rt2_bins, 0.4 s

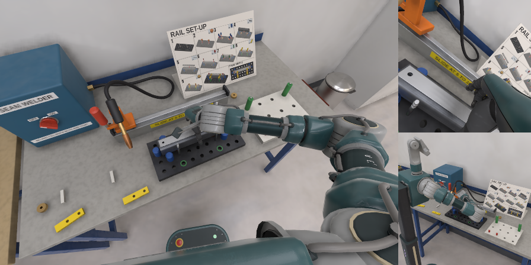R 486 -46 106, 1 1 -100, 95 30 1, 70, tips 15 -13 123, 15 101 125, 6 44 74, -10 40 65, -21 39 60. Base. Head -9 59. Camera 120 -14 701, 50 -7 -86, -15 -99 0

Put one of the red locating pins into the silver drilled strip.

0 127 121 147 128 128 134 122 128 141 129 128 117 130 128 128 128 128 128 128 128 128 128 128 128 128 128 128
